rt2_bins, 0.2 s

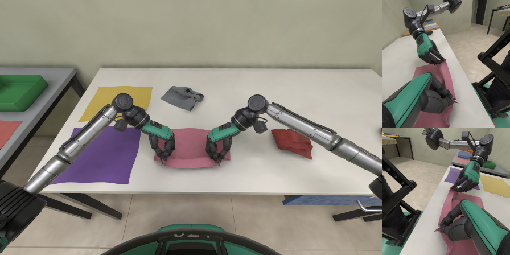R 355 -88 861, -44 3 -90, 10 99 -2, 0, tips 15 39 125, 21 47 124, 8 50 126, -12 47 121, -27 49 110. L 362 93 862, -43 -4 -90, -11 99 1, 0, tips 14 -39 125, 22 -49 125, 3 -48 125, -12 -47 121, -28 -49 110. Base. Head 0 49. Camera 104 0 1359, 61 0 -79, 0 -100 0

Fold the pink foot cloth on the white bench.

0 136 128 126 128 148 128 255 128 128 128 128 128 128 128 128 128 128 128 128 128 128 128 137 127 127 128 148 128 255 128 128 128 128 128 128 128 128 128 128 128 128 128 128 128 128 128 128 128 128
